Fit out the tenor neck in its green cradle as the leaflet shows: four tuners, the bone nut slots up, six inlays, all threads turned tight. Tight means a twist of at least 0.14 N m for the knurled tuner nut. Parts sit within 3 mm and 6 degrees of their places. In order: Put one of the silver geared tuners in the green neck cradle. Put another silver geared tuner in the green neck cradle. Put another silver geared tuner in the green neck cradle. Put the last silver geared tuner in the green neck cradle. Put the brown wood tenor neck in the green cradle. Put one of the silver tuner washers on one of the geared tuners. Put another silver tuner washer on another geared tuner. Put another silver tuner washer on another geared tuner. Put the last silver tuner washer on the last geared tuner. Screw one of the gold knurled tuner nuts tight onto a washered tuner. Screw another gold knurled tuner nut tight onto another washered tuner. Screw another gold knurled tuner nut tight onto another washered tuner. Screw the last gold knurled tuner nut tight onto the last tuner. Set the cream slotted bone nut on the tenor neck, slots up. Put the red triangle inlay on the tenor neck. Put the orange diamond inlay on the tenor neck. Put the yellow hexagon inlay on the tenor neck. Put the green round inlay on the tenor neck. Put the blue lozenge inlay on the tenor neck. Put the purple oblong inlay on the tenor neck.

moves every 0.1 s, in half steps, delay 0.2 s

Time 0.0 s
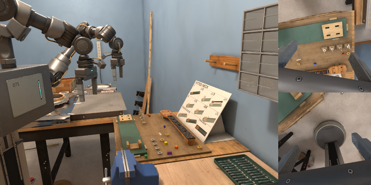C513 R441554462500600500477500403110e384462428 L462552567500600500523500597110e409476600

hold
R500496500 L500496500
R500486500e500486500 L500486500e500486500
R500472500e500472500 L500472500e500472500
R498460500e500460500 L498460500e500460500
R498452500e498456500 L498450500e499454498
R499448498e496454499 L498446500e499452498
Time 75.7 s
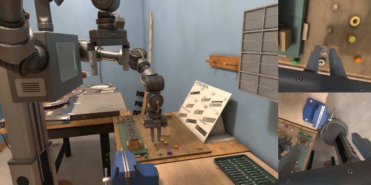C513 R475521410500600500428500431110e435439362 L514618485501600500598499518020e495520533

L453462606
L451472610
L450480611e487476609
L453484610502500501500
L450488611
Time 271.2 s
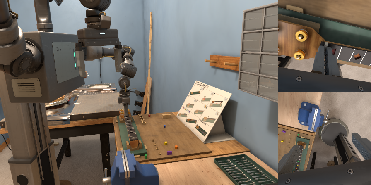C513 R469521403500600500422500437110e425439358 L472611560500600500517500402004e474516614

hold
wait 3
L503476503
L511454510
L533450531
L555462554500500500512e458458540
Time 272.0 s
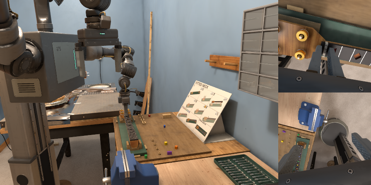C513 R469521403500600500422500437110e425439358 L472610560500600500517500402014e473515615

L571482573
L579502580500502500500
L581518581
L580528578
L579536576
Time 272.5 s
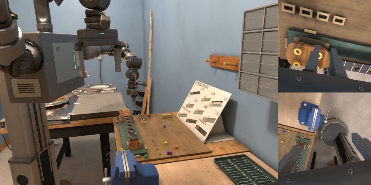C513 R469520403500600500422500437110e425440358 L487602574500600500517500401026e463507624

L576546573
L568558565502502501500
L558566558
L537560537501502498500e525526479
L519548518e516518485
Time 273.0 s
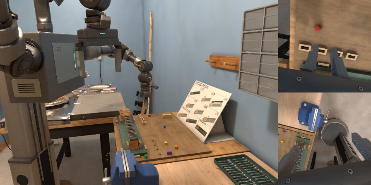C513 R469521403500600500422500437110e425440358 L507613594499600500516500401026e464512623

L507528505
hold
hold
hold
hold
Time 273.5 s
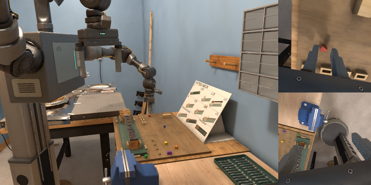C513 R469521403500600500422500437110e425440358 L512623600500600500515500401026e468516619

L500512500
L500522500
L498526499
L498522499500502500500
L498514499
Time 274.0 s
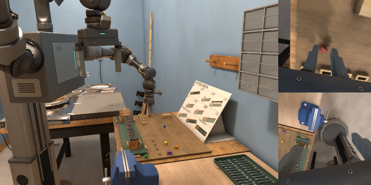C513 R469521403500600500422500437110e425440358 L512625599500600500515500401026e469517619

hold
hold
L500500500500500500474
hold
hold
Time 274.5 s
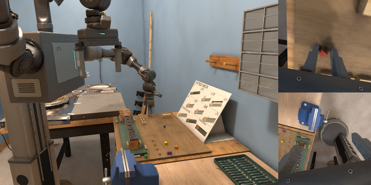C513 R469521403500600500422500437110e425440358 L512628599500600500514500401026e469519618

hold
hold
hold
L497476497500504500500
L495452492500510500500
L482434479500520500500
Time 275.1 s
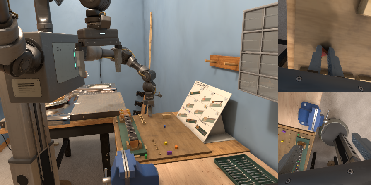C513 R469521403500600500422500437110e425440358 L512628599500600500514500401013e469519618

L465428462500530500500
L452434446500538500500
L443446434499540502500
L439460428501540503500e502478501
L438470426501540503500e512486492
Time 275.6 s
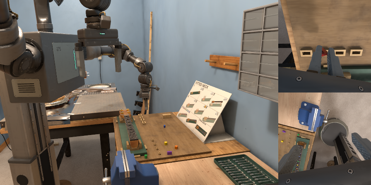C513 R469521403500600500422500437110e425440358 L504611590501600500489500401013e464511623

L435478421499542502500e521490484
L435486423499542502500
L435492423500542500500
L435496423500542500500
L439502428499542502500
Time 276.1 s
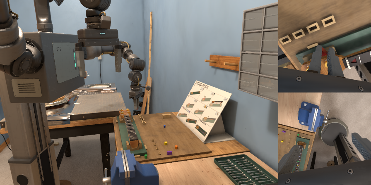C513 R469521403500600500422500437110e425440358 L487605570500600501453501412013e467507621

L445508435499540502500
L461514456499532502500
L477516475499524502500
L491512490498514499500
hold
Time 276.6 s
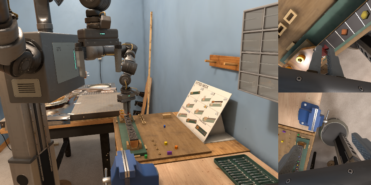C513 R469521403500600500422500437110e425440358 L474607554500600501426500433013e479511609

L499500502500500500500
hold
hold
hold
L500504500
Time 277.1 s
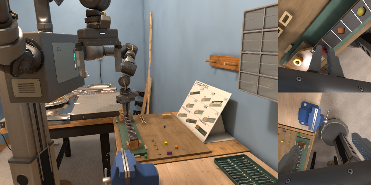C513 R469520404500600500422500437110e425440358 L473608554500600500424500436013e480513608

L499510502
L499512502
L499512502
L500508500
L500506500
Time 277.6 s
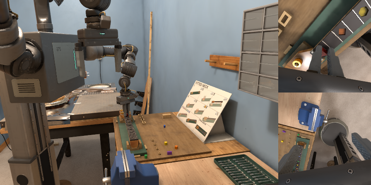C513 R469520403500600500422500437110e425440358 L473609554500600500423500436013e480514608

L501506498
L500508500
L500506500e502498501
hold
hold
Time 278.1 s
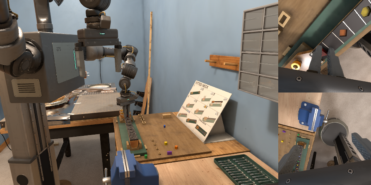C513 R469521403500600500422500437110e425440358 L473611554500600500424500436013e480515608

hold
hold
L500500500500500500510
L500500500500500500508
hold
hold
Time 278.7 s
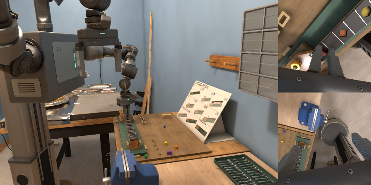C513 R469521403500600500422500437110e425439358 L473612554500600500424500436015e480515608

hold
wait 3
L501474498
L507448492500498500500
L528434470500492500500
L551436444500488500503
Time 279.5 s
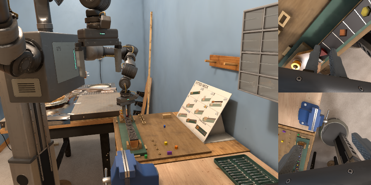C513 R469521403500600500422500437110e425439358 L473610554500600500424500436021e480514608

L569452423500488500500
L579474414502488501500e555466414
L583492409500488500500
L583502409500488500500
L582510411500488500500
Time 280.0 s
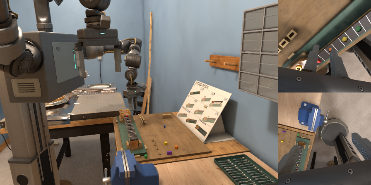C513 R469521403500600500422500437110e425439358 L487596539500600500430500429024e490502594

L582516411500490500500
L580524410499490497500
L580530410499490497500
L581534413501488498500
L581538415500488500500
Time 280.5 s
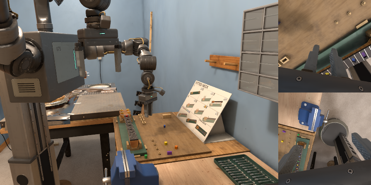C513 R469520404500600500422500437110e425439358 L509599515499600500438500422024e500505569

L578544416498490499500
L575550419499490497500
L570558426501488498500
L562562436501488498500e473550366
L544560455501492498500
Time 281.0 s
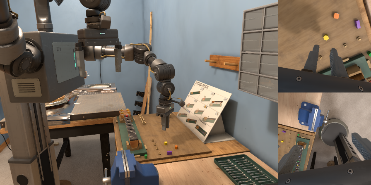C513 R469521403500600500422500437110e425439358 L529610492499600500446499416024e502514539

L529548474500494496500
L514530492
hold
hold
L499502502
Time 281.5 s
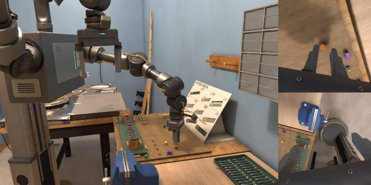C513 R469521403500600500422500437110e425439358 L539623481499600500453500412024e495526515

hold
hold
hold
hold
hold
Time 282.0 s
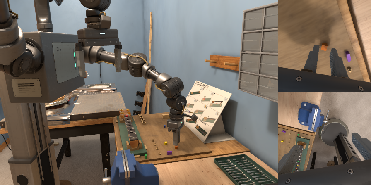C513 R469521403500600500422500437110e425440358 L540623481500600500453500412024e495526515

hold
L499510502
L499520502
L497524501500502500500
L499522502
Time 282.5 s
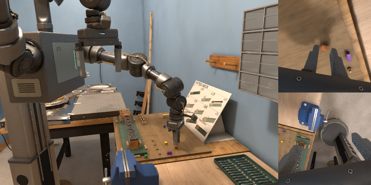C513 R469521403500600500422500437110e425440358 L540624481500600500453500412024e495526515

L499514502
hold
hold
L500500500500500500476
hold
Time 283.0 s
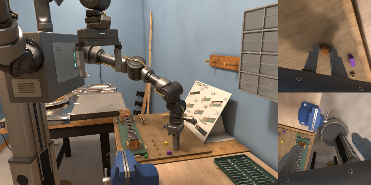C513 R469521403500600500422500437110e425439358 L539628482500600500452500412024e493530513

hold
hold
hold
hold
L494476504
L487454512500502500500
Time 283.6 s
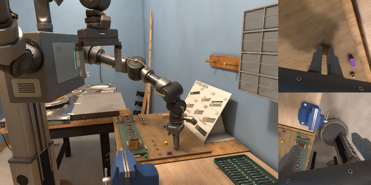C513 R469521403500600500422500437110e425440358 L539628482500600500452500412011e493530513

L469438533
L446438553499504502500
L431442566
L421452575499504502500
L416464578
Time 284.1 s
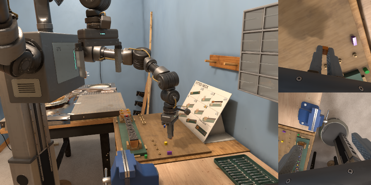C513 R469521403500600500422500437110e425440358 L531616489501600500450500413011e501519531

L416472578501504503500
L414480577
L413482581501502503500
L412484583501502503500
L414488583501504503500
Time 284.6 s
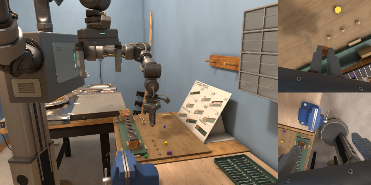C513 R469521403500600500422500437110e425440358 L512608507501600500447500415011e502512561

L413492581500504500500
L413496581500504500500
L415500580501504503500
L419504575501504503500
L439512556
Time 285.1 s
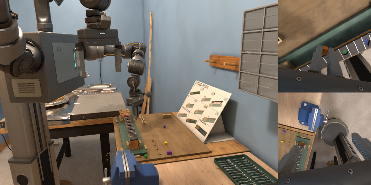C513 R469521403500600500422500437110e425440358 L487605531501600499444500417011e495511584

L461518537502502501500
L481514516
hold
hold
hold
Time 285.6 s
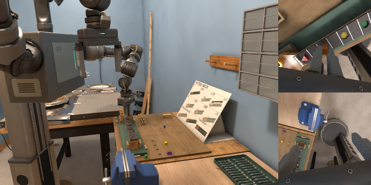C513 R469520404500600500422500437110e425440358 L475607541500600500443500418011e489515595

hold
hold
L499502502
L500506500e502498501
L500510500
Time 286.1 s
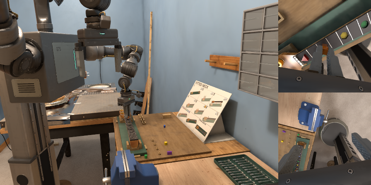C513 R469521403500600500422500437110e425440358 L475607541500600500443500418011e489515595

L500510500
L500510500
L500510500
L500508500
L500506500
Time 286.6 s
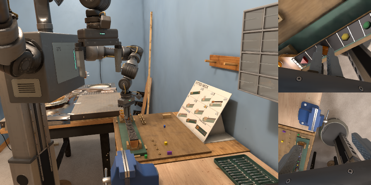C513 R469521403500600500422500437110e425440358 L475610541500600500443500418011e489516595

L500506500
hold
hold
L500500500498500499510
L500500500498500499508
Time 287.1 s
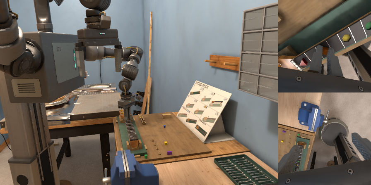C513 R469521403500600500422500437110e425440358 L475611541500600500443500418011e489517595

hold
hold
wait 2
L503476499
L509452493500496500500
L530442471500488500500e522436463
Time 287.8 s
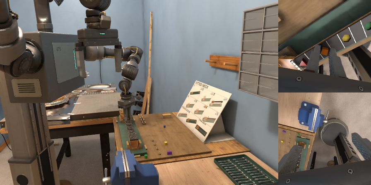C513 R469521403500600500422500437110e425440358 L475611541500600500443500418019e489518595

Re501500498 L554448445501482503506e535428440
L578466428502480501500e536450426
L587488419500480500500e532476424
L588506417500480500500e530498419
L587516421500480500500
